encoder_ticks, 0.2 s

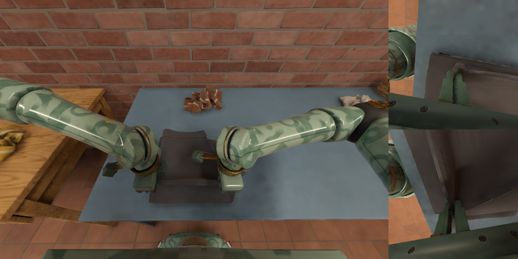R joints 90 31 -97 135 110 -107 48, 314 -92 73, -1 0 -100, 100 2 -1, 8. L joints 108 33 -115 138 104 -85 40, 313 121 74, -1 0 -100, 100 0 -1, 4. Torso joints 275. Base. Head 0 50. Camera 170 0 505, 64 0 -77, 0 -100 0
3069,2396,949,3581,3295,832,2592,8,3276,2425,742,3620,3229,1080,2504,4,275,0,0,2048,2049,2616

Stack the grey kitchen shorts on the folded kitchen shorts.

3062,2380,933,3600,3278,833,2628,5,3267,2426,729,3650,3202,1079,2538,6,275,0,0,2048,2048,2617
